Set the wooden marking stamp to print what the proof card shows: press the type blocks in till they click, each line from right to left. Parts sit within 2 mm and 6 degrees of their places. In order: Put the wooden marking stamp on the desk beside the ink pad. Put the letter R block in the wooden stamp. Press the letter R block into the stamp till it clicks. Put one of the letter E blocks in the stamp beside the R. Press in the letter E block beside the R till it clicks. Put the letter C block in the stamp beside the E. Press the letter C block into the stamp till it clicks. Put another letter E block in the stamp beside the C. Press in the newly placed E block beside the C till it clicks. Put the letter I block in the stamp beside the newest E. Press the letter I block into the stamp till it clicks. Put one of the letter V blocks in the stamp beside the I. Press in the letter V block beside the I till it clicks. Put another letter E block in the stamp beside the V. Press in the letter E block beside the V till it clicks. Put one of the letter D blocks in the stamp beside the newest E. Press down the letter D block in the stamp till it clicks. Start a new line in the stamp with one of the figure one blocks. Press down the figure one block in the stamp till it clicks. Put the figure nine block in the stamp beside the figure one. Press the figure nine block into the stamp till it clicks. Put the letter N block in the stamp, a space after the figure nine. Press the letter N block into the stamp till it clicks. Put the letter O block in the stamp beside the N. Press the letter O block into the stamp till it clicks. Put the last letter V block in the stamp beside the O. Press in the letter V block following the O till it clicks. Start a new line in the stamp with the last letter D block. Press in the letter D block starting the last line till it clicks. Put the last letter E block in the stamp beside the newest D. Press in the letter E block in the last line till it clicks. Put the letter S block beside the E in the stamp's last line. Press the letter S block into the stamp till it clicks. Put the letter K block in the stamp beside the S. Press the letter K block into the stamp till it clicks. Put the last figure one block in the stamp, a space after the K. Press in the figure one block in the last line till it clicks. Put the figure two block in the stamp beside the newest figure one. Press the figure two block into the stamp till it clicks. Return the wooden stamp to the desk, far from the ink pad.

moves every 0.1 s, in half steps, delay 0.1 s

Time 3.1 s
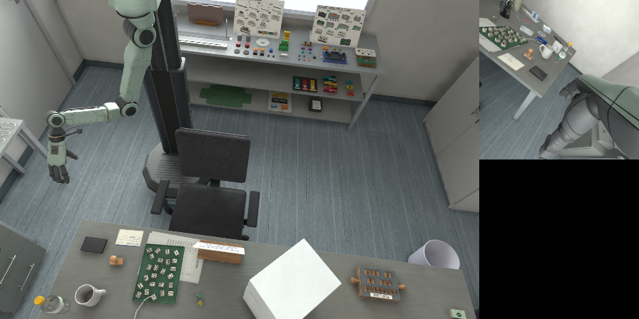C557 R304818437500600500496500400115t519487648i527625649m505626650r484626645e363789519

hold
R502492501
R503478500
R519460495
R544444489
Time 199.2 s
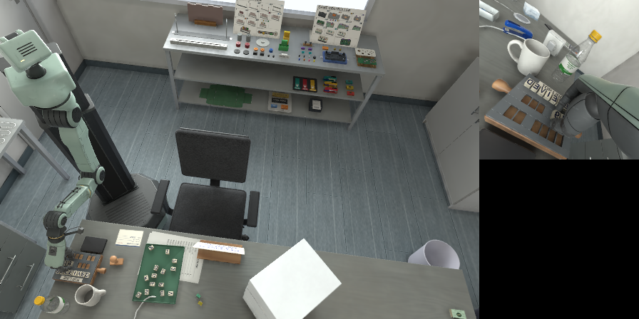C557 R317860334500600500484500401009t519537649i521576650m508553576r487552567e322840442

R500496503t500499500i500501500
R502490501t500498500i500502500
R500482500
R500478503503500500500
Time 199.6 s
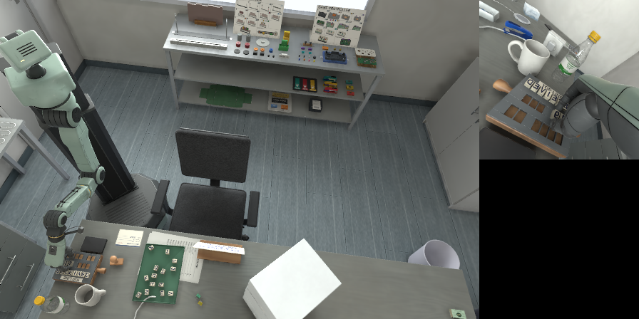C557 R317859334500600500484500401010t519536648i521578650m508553576r487552567e322840441

R501480506508500499500t500498500m500499506r500498505
R501488511512500497500m500499507r500496508
R502496520512500497500m500501509r500497509
R502504520508500499500t501499500m500500506r500499507
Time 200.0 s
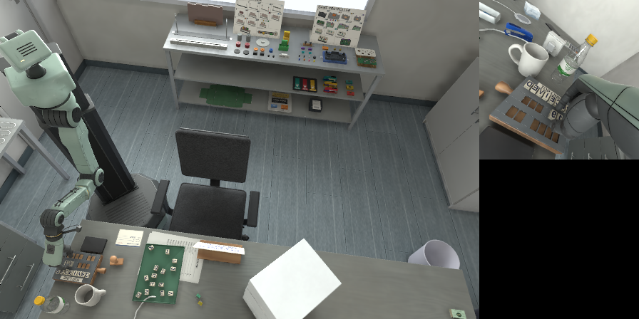C557 R317856336501600507484507402012t519534648i521579650m508552582r487549573e322839437

R500508513506500499500m499500506
R499514507r500500503
R500516503503500500500m500500503
R500516503504500501500
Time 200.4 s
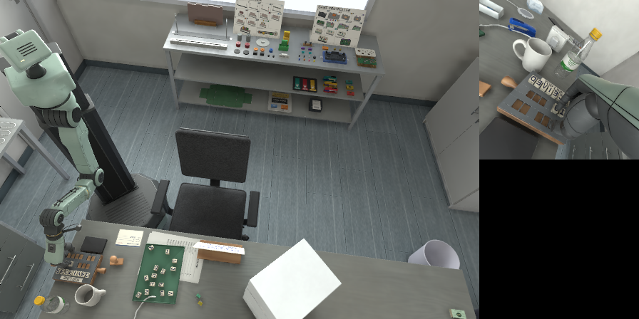C557 R317857339502599510484510402013t520533648i521578649m508552588r487548579e322839438

R500518503i499501501
hold
R501518506506500499500i499502501
Ri499503501
Ri499503501
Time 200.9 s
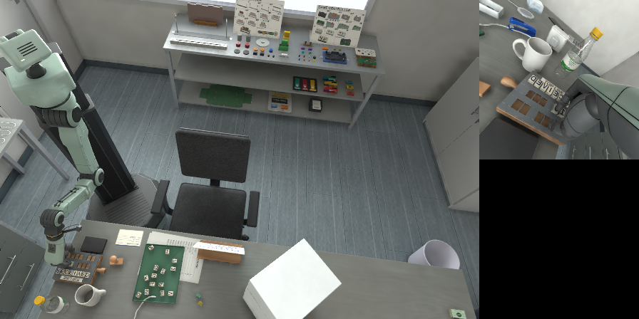C557 R317857339502599510484510402012t520533648i521578650m508552590r487548580e322839438

R501516506i499504501
R500508503503500500500
R500496503500500500500i499504501
R502486501
R506474502500502500500i500501500
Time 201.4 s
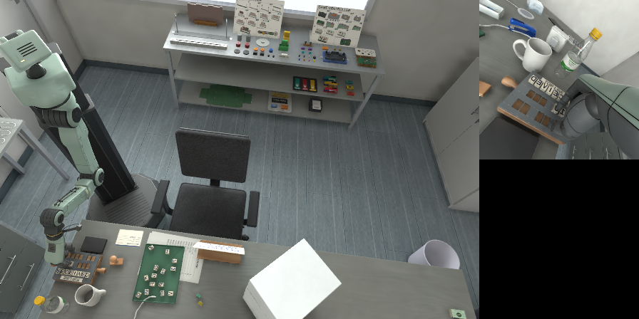C557 R318856339502600510484510402014t520533648i520581651m508552590r487548580e322839438

R523468516498506499500i500499499
R545468533498512496500i500498499
R572476548496520492500
R589488556496526489500
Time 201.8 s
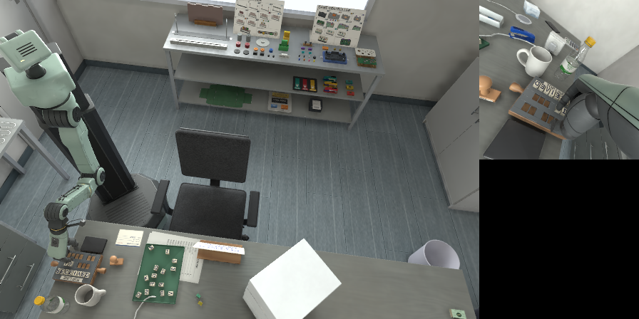C557 R327850345506600507475508404013t520533648i520580650m508552590r487548580e324840442

R594496552493526489500
R592498545493524489500
R591502537493524489500
R590504531495524491500
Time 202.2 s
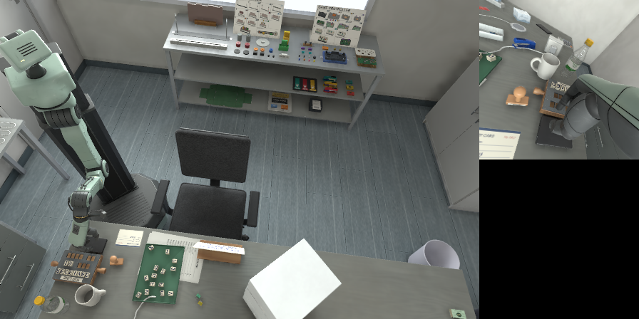C557 R348849355514599499457505410013t520533648i520579650m508552590r487548580e325841451

R593506528495524491500
R596506524492524491500
R599508518492524491500
R605510513492524491500
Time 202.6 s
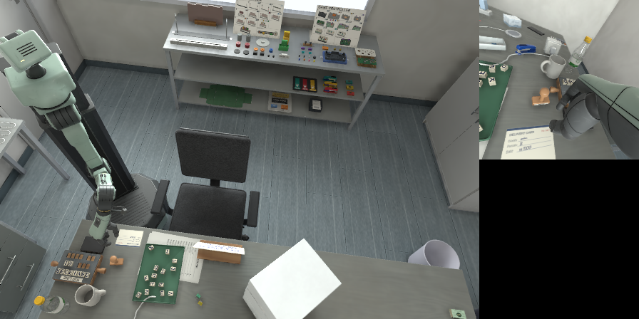C557 R369850360518598490441503419013t520533648i520579650m508552590r487548580e329841451

R610512506491526492500
R610516501491526492500
R605518497491524492500
R587518493492520494500
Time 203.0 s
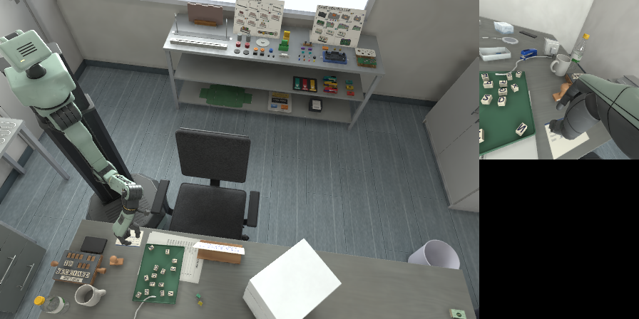C557 R390853361520596480428501431013t520533648i520579650m508552590r487548580e337839446

R567518493494516495500
R542516493495510496500
R521514496
R507508498
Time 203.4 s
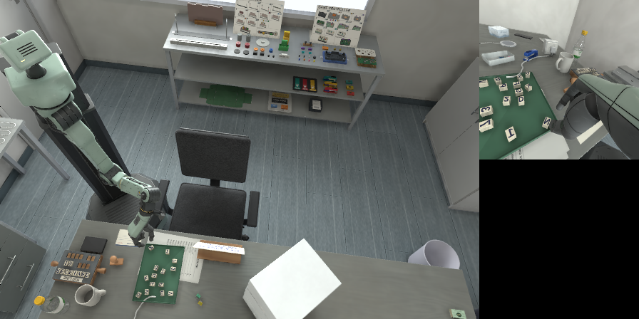C557 R403857359520594473421499439013t520533648i520579650m508552590r487548580e347837441

R503502500501500498500
R500500500
hold
hold
hold
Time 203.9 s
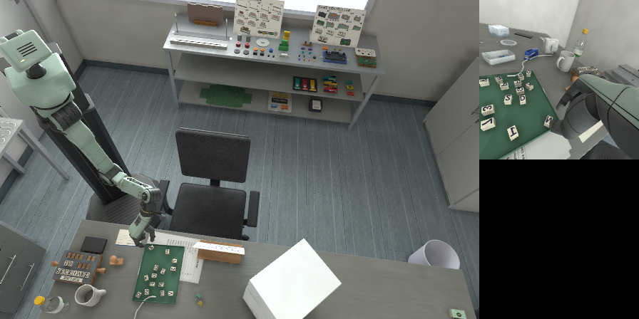C557 R404858359520594474421500439013t520533648i520579650m508552590r487548580e348837441

R504508495
R509518489
R508532486
R507544488
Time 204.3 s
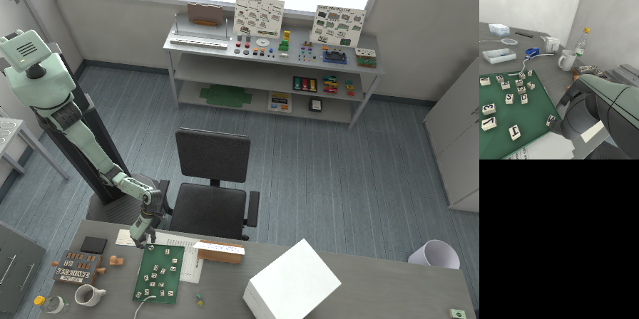C557 R405862357520594474421500439013t520533648i520579650m508552590r487548580e348836440

R503538493
R501524498
R500510500
hold
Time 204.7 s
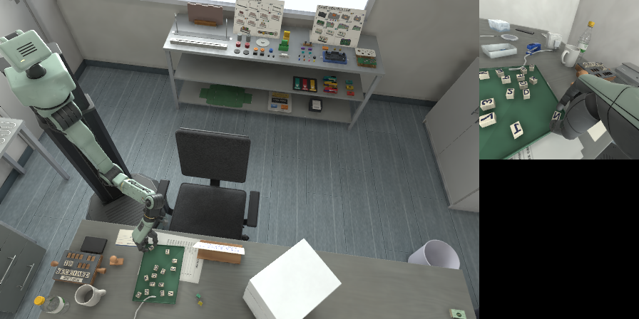C557 R406868356520594474421500439013t520533648i520579650m508552590r487548580e347837441

R500500500
hold
Ri500499500
Rt500503500i501496500
hold
Rt500504500i501496500
Rt500503500i500496500
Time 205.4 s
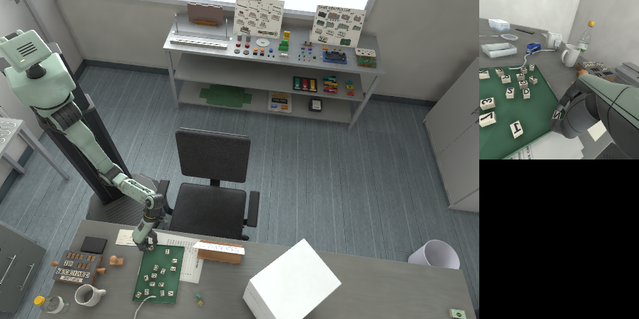C557 R406868356520594474421500439009t520536648i521576650m508552590r487548580e347837441

Rt499499500i499501500
Rt500503499i500496499m500500499r500500499
Rt501508498i501492498m500500496r500500497
Rt501512497i502489497r500500496
Rm500500496
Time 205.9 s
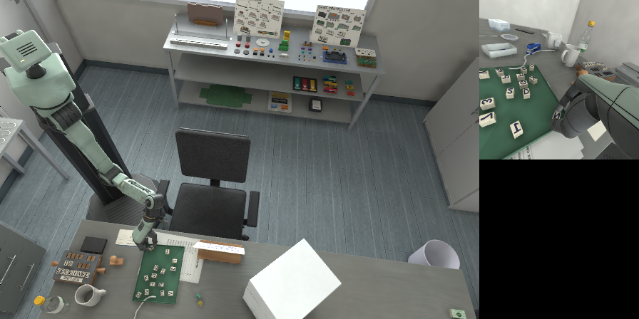C557 R406868356520594474421500439007t520537648i521574650m508552587r487548578e347837441

Rt501512497i502489497m500500496r500500497
Rm500500496r500500497
R498498499m500500496r500500497
R498486499m500500496r500501497
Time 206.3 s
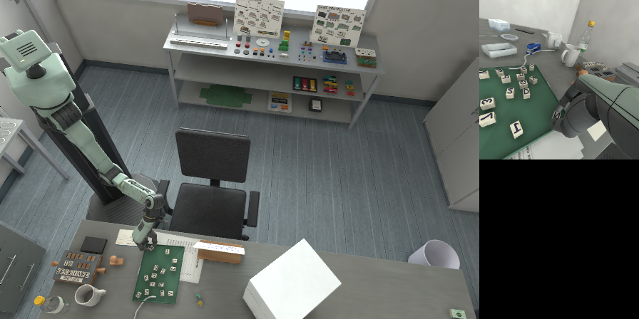C557 R406867356520594474421500439006t519538648i522574650m508553582r487548574e347837441

R496470499m500500496r500501497
R485442496500496500500
R471420492500492500500m500501497r500501497
R446414485500486500500
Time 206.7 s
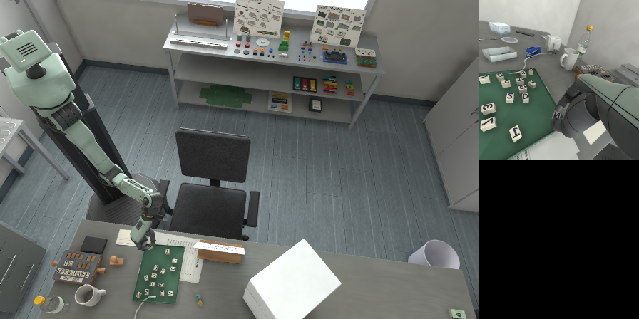C557 R403858355521594474422500437006t519538648i522574650m508553578r487549570e347836440

R422420476500480500500
R404434469500474500500t502512497r500502499
R394450466499472502500
R395468467499474502500
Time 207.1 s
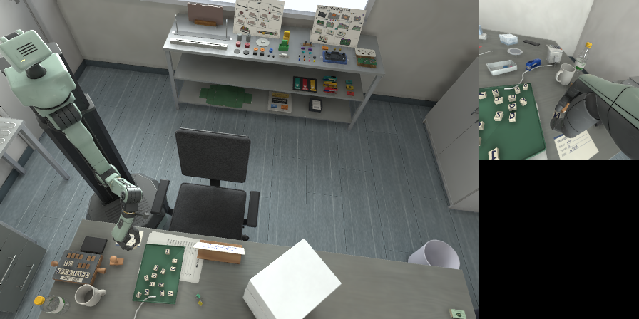C557 R386842350525594479434501425007t519538648i522574650m508554576r487551568e338838440

R403480471499474502500
R409488473497476500500
R412496473498478499500
R413502474500478500500
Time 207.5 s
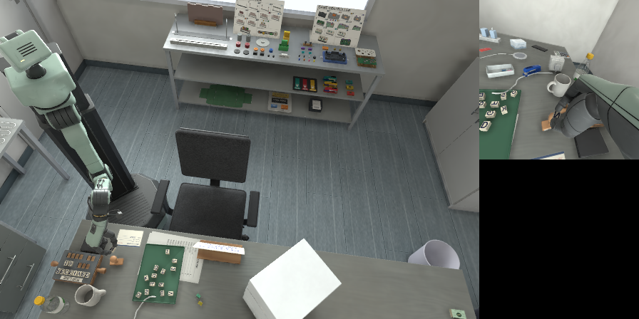C557 R365838344529594483450500413007t520538648i522574650m508554576r487552568e330840442

R416506474499478502500
R416514474499478502500
R416522474499478502500
R412534473499478502500
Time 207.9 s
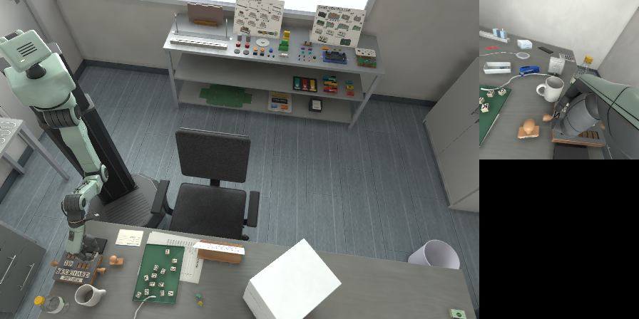C557 R346840338532594489466500406007t520538648i522574650m508554576r487552568e324840442

R412544473500478500500
R426552477500480500500
R445556482499486502500
R469546491499492502500
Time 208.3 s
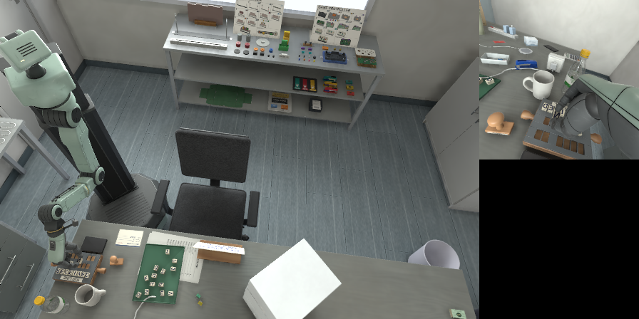C557 R329850333533594495482501402007t520538648i522574650m508554576r487552568e320840441

R488532498
R497516500
R500506500
hold
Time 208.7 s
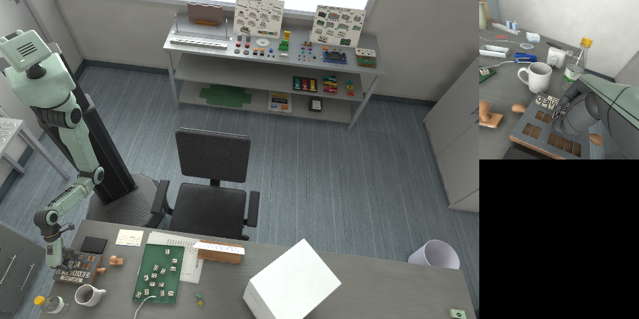C557 R326856332533594495484500401007t520538648i522574650m508554576r487552568e320840442

hold
hold
R502504501
R504510501
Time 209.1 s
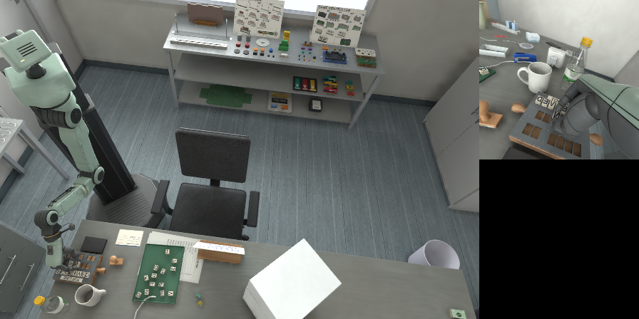C557 R326856332533594495484500401007t520538648i522574650m508554576r487552568e320840443

R503516500
R500516500
R499512502
R500508500
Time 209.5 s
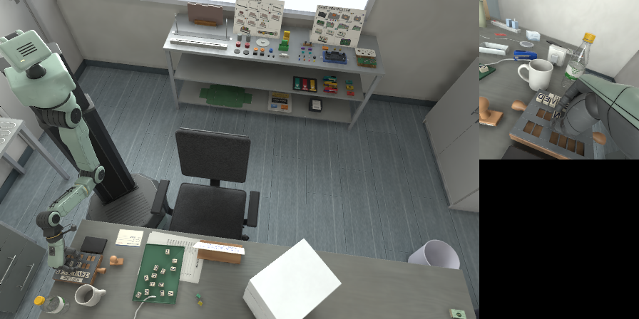C557 R326860332533594495484500401007t520538648i522574650m508554576r487552568e321840444

hold
hold
hold
Rt501506499i500494499
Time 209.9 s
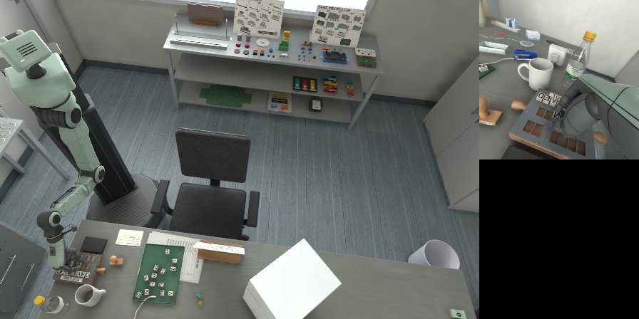C557 R326860332533594495484500401007t520538648i522574650m508554576r487552568e321840444

R500502503t501500500i500499500
Rt500499500i500501500
R500498503
Rt500499500i500501500
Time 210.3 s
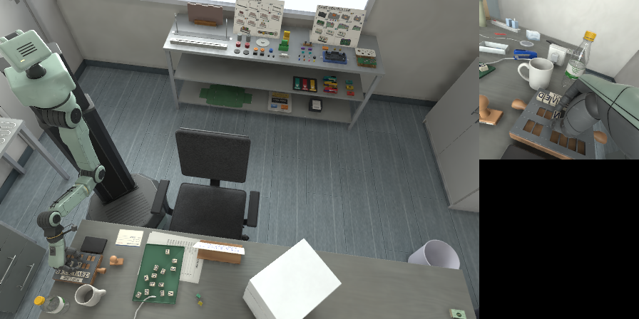C557 R326860332533594495484500401009t520536649i521576650m508554576r487552568e321840445

R500496503t500499500
R500488503t500497500i500502500
R502482501500500503500t500498500i500502499
R503480503506500512500
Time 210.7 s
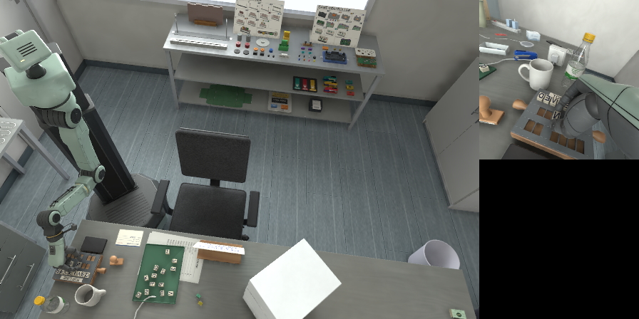C557 R326858333532595495484500401012t520534648i521577650m508554576r487552568e321840444

R506480505511500524500t500499500m500499506r500498505
R510486510518498538500i499501500m500498509r500499506
R513494518522498543500m500498509r500499506
R510502516516498531500m500500506r500499506
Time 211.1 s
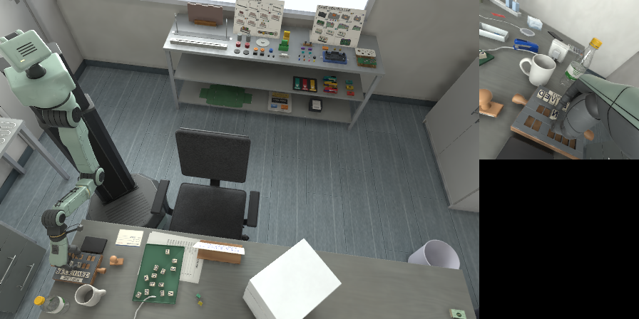C557 R327855336508599506484508402012t519534648i521579650m508551584r487551573e323839437

R506508512507498513500m499501504r500498505
R501514508r500498504
R499516504503500500500m500501502
R500514503504500501500r500500501
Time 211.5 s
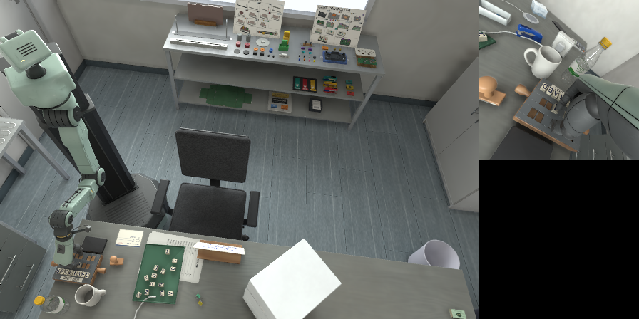C557 R327857338502600510484510402012t519534648i521578649m508552588r487548579e324839438

R500516503i499502501m500500501r500500501
R500518503506500499500
R499518504506500499500i499503501
Ri499503501
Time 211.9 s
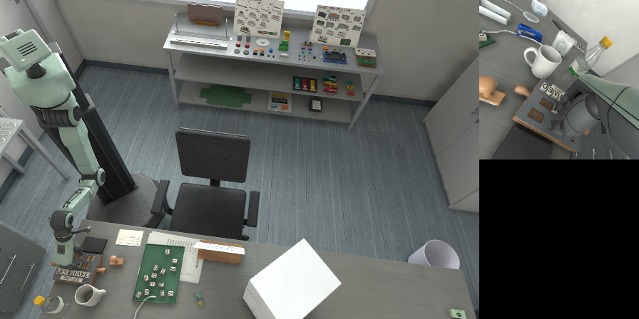C557 R327857338502599510484510402012t519534648i521578649m508552589r487548580e324839437

hold
R501514506i499504501
R500506503503500500500
R500494500500500500500i499504501
R500482500i499503501
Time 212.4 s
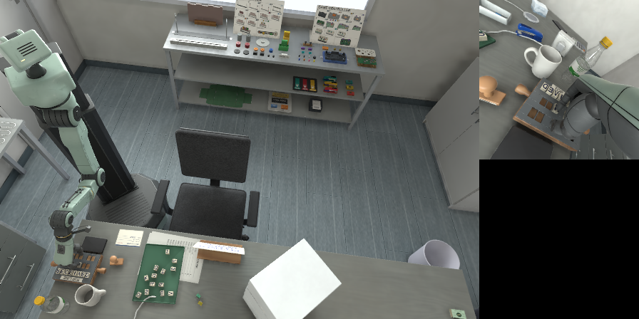C557 R327857338502599510484510402013t519534648i520579650m508552589r487548580e324839437

R504470498500500500500i500500501
R518450491500502500500i500498500
R534434483500504500500
R561432469497506500500
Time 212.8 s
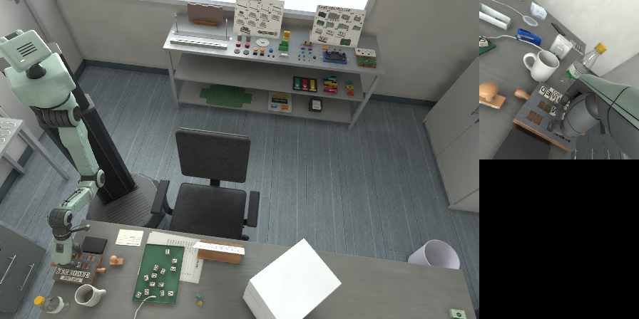C557 R330849337502600509483509402014t519533648i520580651m508552589r487548580e325837430

R582442458497508500500i500499499
R597460452497510500500
R603474449496510502500
R604486450496510502500
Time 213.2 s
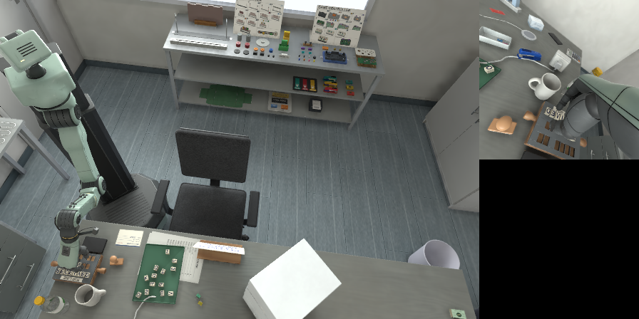C557 R348838327502600507476507403013t519533648i520579650m508552589r487548580e335832417

R604496450496510499500
R605506449496510499500
R603514449494510501500
R600524449494510501500
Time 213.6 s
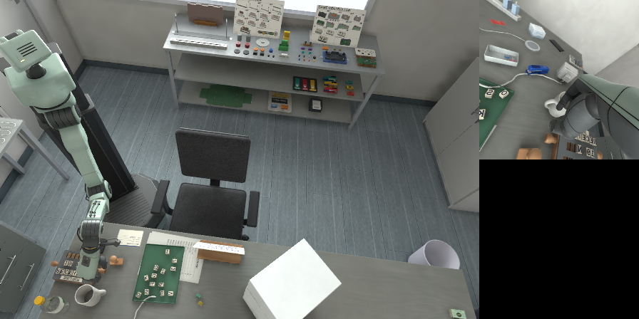C557 R371837316501600505468505405013t519533648i520579650m508552589r487548580e347825408

R598532451494510501500
R593544454494510501500
R584554460494508501500
R563558469496506499500
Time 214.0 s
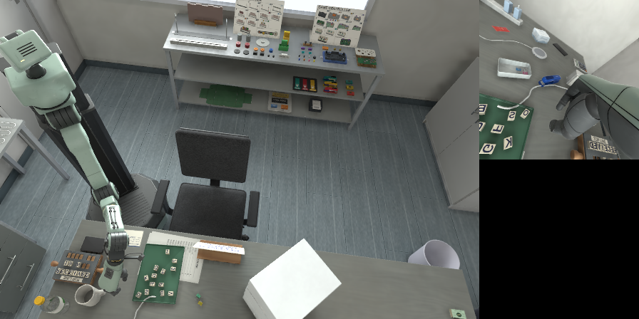C557 R393845306499600502461501408013t519533648i520579650m508552589r487548580e359817402

R542554477497504497500
R520542488497502497500
R507528495
R500516500
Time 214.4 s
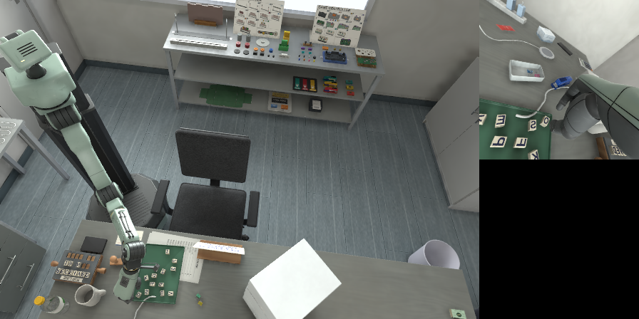C557 R401855301500600500459500409013t519533648i520579650m508552589r487548580e362814401

hold
hold
hold
hold
R498510499
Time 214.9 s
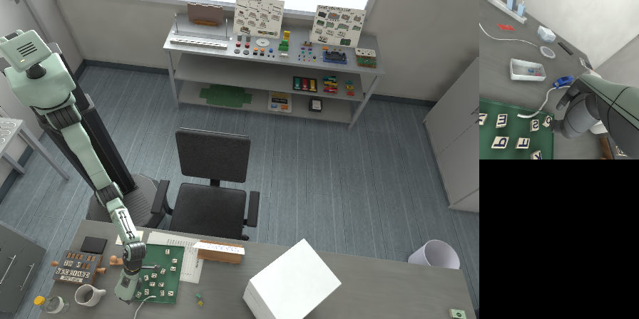C557 R401856301500600500459500409013t519533648i520579650m508552589r487548580e362814401

R498524499
R500538500502500501500
R500546500
R500538500
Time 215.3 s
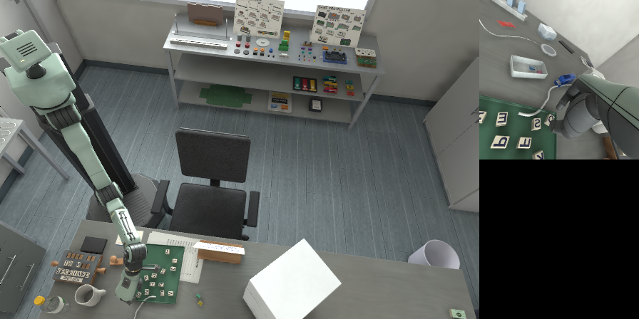C557 R401863301500600501459500409013t519533648i520579650m508552589r487548580e361815401

R499524502
R499510502
hold
hold
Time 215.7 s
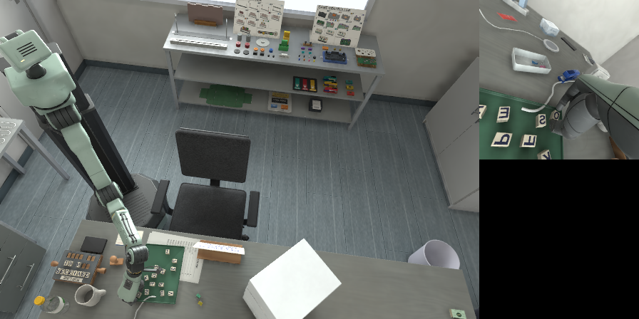C557 R401867301500600500459500409013t519533648i520579650m508552589r487548580e361815402

Rt500501500i500499500
Rt500504500i500496500
hold
Rt500504500i500496500
Rt500504500i501496500
Rt500502499i500497499
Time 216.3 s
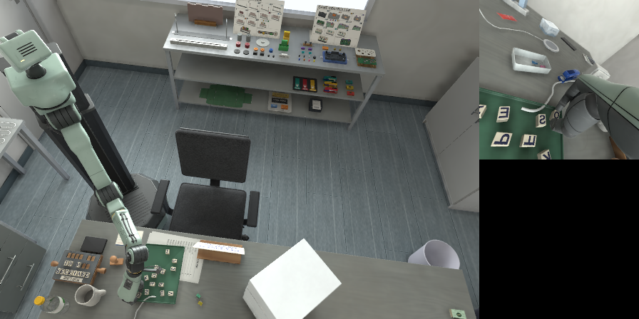C557 R401867301500600500459500409008t520537649i521576650m508552589r487548580e361815402

Rt501507498i501493498m500500497r500501497
Rt501511496i502489496m500500496r500500496
Rt501512497
Rt501512497i502489497m500500496r500500497
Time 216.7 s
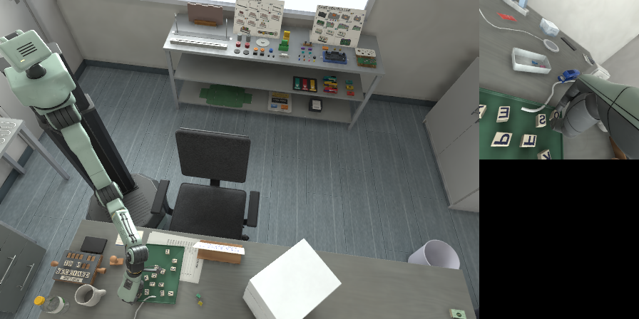C557 R401867301500600500459500409006t520538648i521574649m508552586r487549577e361815402

Rm500500496r500500497
Rm500500496r500500497
Ri501489497m500500496r500500497
R500488500m500500496r500501497
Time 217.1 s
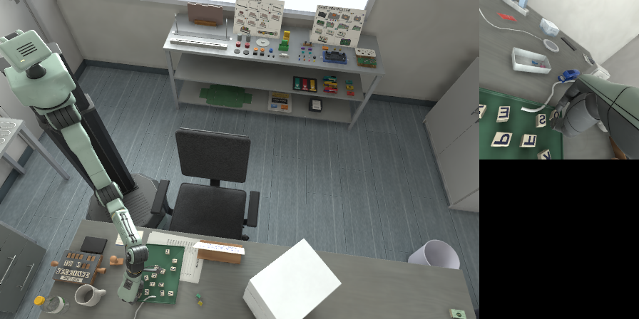C557 R401867301500600500459500409006t520538648i522574650m508553581r487548573e361815402

R497472500
R489448504m500501497r500501497
R478430511500498500500
R459424519500496500500
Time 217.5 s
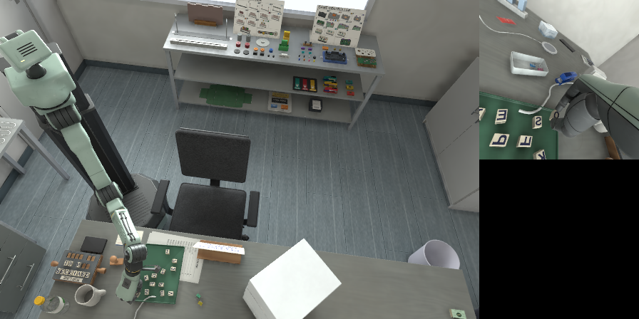C557 R399859302500600500459500409006t519538648i521574650m508553577r487550569e360816402

R442426525500494500500m500501499r500502499
R424436531502492501500
R409448537502490501500
R401462544502488501500
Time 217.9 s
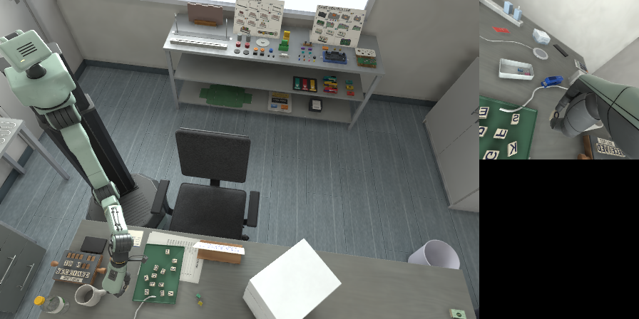C557 R385844308500600499464499407007t519538648i521574650m508554576r487552568e351823407

R396474547502488501500
R394488546503488500500
R392498545503488500500
R394510546502488501500
